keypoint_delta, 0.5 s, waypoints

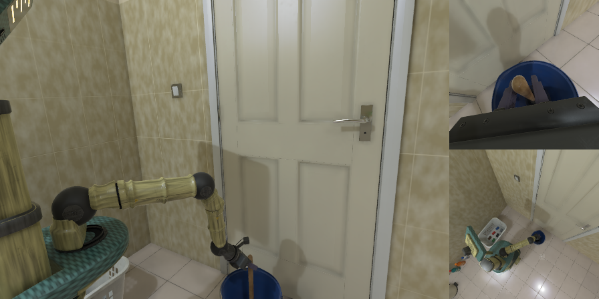R 86 765 985, 64 69 34, 47 0 -88, 30. Camera 1143, -1 21 98, 100 5 0

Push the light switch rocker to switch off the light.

R499502499478499542521500462
